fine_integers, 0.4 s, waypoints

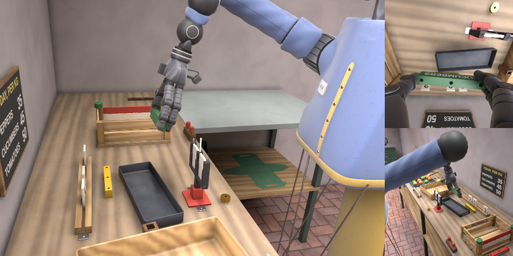R 690 23 222, 31 12 -94, -23 97 5, 131, tips 0 -78 178, 15 67 180, -15 86 177. Base. Camera 681 945 560, -9 -92 -38, -100 8 6
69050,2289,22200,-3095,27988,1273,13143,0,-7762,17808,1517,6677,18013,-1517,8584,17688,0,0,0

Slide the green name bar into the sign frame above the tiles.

57425,13276,24148,-3439,31270,-8,11661,0,-4962,18109,1517,5930,18112,-1517,4233,18292,1,4,-1
